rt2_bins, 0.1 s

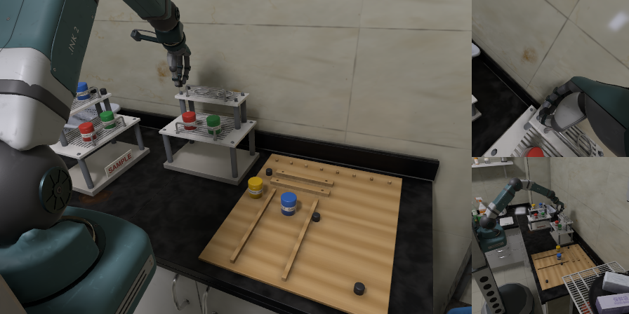R 752 117 271, -1 14 -99, 100 -5 -2, 12, tips 16 32 124, 24 59 125, 6 58 125. Base. Camera -147 -313 601, 81 24 -53, 25 -97 -6

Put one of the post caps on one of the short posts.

0 128 128 124 128 128 128 255 128 128 128 128 128 128 128 128 128 128 128 128
